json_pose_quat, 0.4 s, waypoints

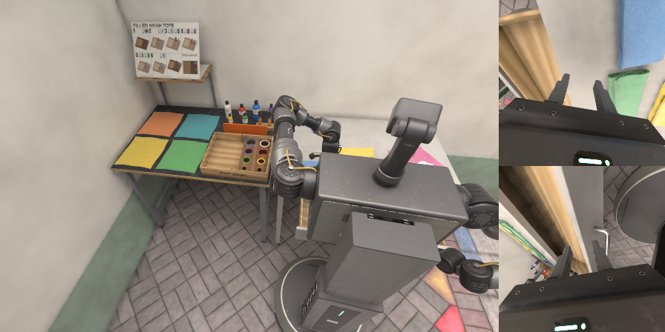R 151 -254 787, 54 41 -73, -79 -5 -61, 38. L 431 80 855, -4 -12 -99, 95 -31 0, 46. Base. Camera -435 239 1855, 64 20 -74, 23 -97 -6
{"right": {"position": [0.151, -0.254, 0.787], "rotation": [0.355, -0.719, 0.591, -0.085], "gripper": 0.038}, "left": {"position": [0.431, 0.080, 0.855], "rotation": [0.036, 0.809, 0.585, -0.050], "gripper": 0.046}, "base": [0.000, 0.000, 0.000]}

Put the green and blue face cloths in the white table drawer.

{"right": {"position": [0.220, -0.275, 0.807], "rotation": [0.319, -0.783, 0.530, -0.062], "gripper": 0.041}, "left": {"position": [0.439, 0.077, 0.854], "rotation": [0.045, 0.835, 0.547, -0.048]}}
